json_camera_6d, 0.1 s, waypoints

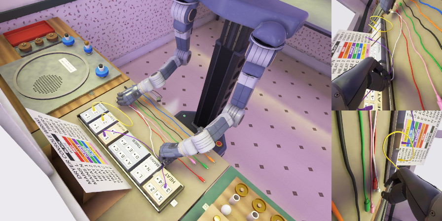R -245 -55 1164, -77 5 63, -44 67 -59, 5, tips 15 32 124, 15 61 126, 7 43 73, -10 41 64, -21 39 58. L 4 221 948, -17 78 60, 89 38 -23, 0, tips 13 -40 123, 18 -51 125, 6 -44 68, -10 -41 60, -21 -40 54. Base. Camera 920, 7 -62 -78
{"right": {"position": [-0.245, -0.055, 1.164], "rotation": [0.457, 0.737, 0.499, -0.441, 0.674, -0.592], "gripper": 0.005, "thumb": [0.015, 0.032, 0.124], "index": [0.015, 0.061, 0.126], "middle": [0.007, 0.043, 0.073], "ring": [-0.010, 0.041, 0.064], "little": [-0.021, 0.039, 0.058]}, "left": {"position": [0.004, 0.221, 0.948], "rotation": [0.412, -0.500, 0.762, 0.895, 0.381, -0.233], "gripper": 0.000, "thumb": [0.013, -0.040, 0.123], "index": [0.018, -0.051, 0.125], "middle": [0.006, -0.044, 0.068], "ring": [-0.010, -0.041, 0.060], "little": [-0.021, -0.040, 0.054]}, "base": [0.000, 0.000, 0.000]}

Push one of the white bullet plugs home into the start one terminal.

{"right": {"position": [-0.247, -0.057, 1.165], "rotation": [0.454, 0.743, 0.492, -0.424, 0.666, -0.614], "gripper": 0.010, "thumb": [0.015, 0.030, 0.125], "index": [0.015, 0.065, 0.126], "middle": [0.006, 0.043, 0.075], "ring": [-0.010, 0.041, 0.066], "little": [-0.021, 0.040, 0.059]}, "left": {"position": [0.003, 0.222, 0.949], "rotation": [0.411, -0.500, 0.762, 0.895, 0.381, -0.233], "gripper": 0.000, "thumb": [0.014, -0.044, 0.122], "index": [0.018, -0.048, 0.125], "middle": [0.006, -0.044, 0.068], "ring": [-0.010, -0.041, 0.060], "little": [-0.021, -0.040, 0.054]}, "base": [0.000, 0.000, 0.001]}
